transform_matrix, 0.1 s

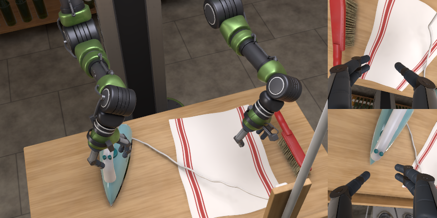R 564 -205 192, -2 7 -100, -30 95 7, 55, tips 0 -36 146, 12 36 147, -12 36 147. L 590 230 134, -9 1 -100, 21 -98 -3, 55, tips 0 37 145, 12 -36 147, -12 -36 147. Camera 1277 -198 1299, -60 13 -79, 28 96 -5
right matrix: -0.952 -0.304 -0.016 0.564 -0.304 0.950 0.072 -0.205 -0.007 0.074 -0.997 0.192; gripper: 0.055; thumb: 0.000 -0.036 0.146; index: 0.012 0.036 0.147; middle: -0.012 0.036 0.147
left matrix: 0.974 0.206 -0.089 0.590 0.208 -0.978 0.010 0.230 -0.085 -0.028 -0.996 0.134; gripper: 0.055; thumb: 0.000 0.037 0.145; index: 0.012 -0.036 0.147; middle: -0.012 -0.036 0.147

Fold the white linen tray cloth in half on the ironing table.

right matrix: -0.801 -0.599 -0.008 0.562 -0.598 0.799 0.059 -0.130 -0.028 0.052 -0.998 0.191; gripper: 0.056; thumb: 0.000 -0.037 0.146
left matrix: 0.841 0.536 -0.065 0.582 0.538 -0.843 0.009 0.237 -0.050 -0.042 -0.998 0.133
